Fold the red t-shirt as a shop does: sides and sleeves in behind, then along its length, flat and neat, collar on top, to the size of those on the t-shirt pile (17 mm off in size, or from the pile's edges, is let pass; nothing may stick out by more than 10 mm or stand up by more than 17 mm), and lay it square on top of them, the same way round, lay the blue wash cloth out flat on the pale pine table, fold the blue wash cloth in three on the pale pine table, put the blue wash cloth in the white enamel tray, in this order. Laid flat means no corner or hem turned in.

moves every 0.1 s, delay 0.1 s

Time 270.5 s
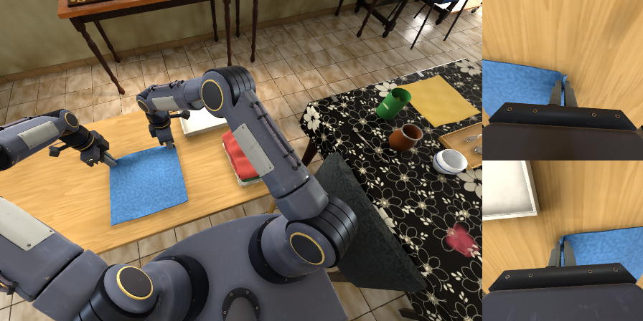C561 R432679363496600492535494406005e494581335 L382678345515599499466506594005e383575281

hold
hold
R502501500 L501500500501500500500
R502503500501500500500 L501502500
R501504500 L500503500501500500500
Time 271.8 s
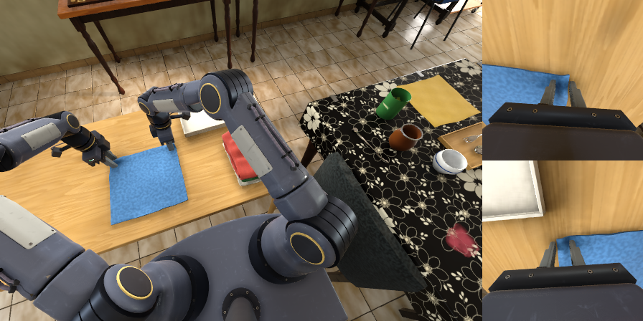C561 R431681365495600494535496406027e493583335 L381680347515599501465504594026e382578282

R499499504500500500508 L499500504500500500508
R499499504 L499500504
R500500503500500501503 L500500504500500500504
R500500503 L500499503
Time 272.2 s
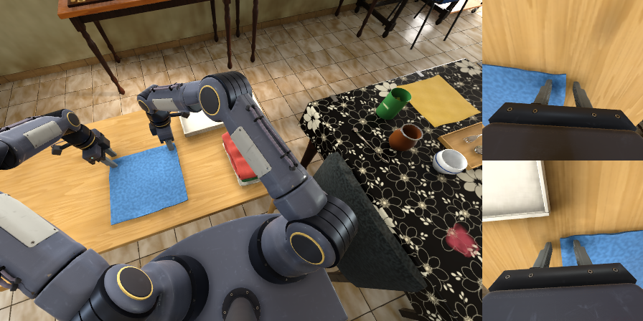C561 R430681367495600494535496406043e492584336 L380681349514599501465504594042e382579283

R500499502 L500498502
R500495501 L500495501
R501490500 L501490500
R501485500 L501485500
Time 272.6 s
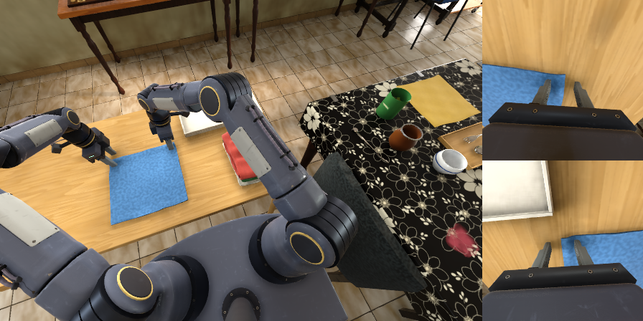C561 R430680368495600494535496406046e493585336 L380680350514599501465504594046e383579284

R501484499 L502484500
R501483498501500499500 L502483499500500501500
R502482497501500499503 L502482497501500502503
R503483494502500499500 L503483494501500503500
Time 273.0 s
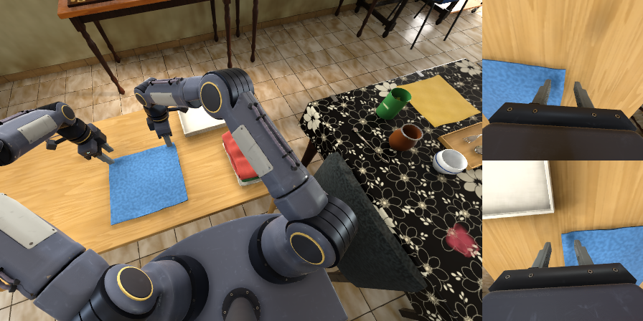C561 R430674368495600495535497406046e493581335 L380674350514599501465504594046e384575282

R504483493502500500504 L504483492500500503500
R504484490502500499500 L505484491500500503500
R504486489 L505486490500500503504
R504489489501500499500 L505489490500500503500
